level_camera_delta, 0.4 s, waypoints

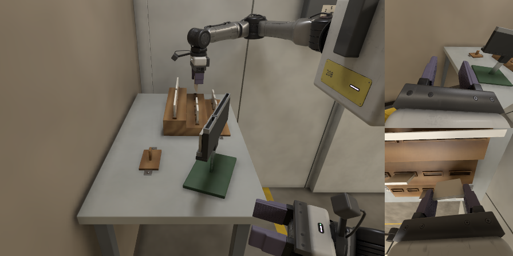R 29 333 1016, 0 100 0, -18 0 98, 57. L 119 331 260, -94 -1 33, 33 0 94, 48. Base. Camera 474, 1 50 87, 100 -2 0

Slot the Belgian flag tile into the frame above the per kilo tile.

R499469403501448499491 L500499500500500499500 B499500500
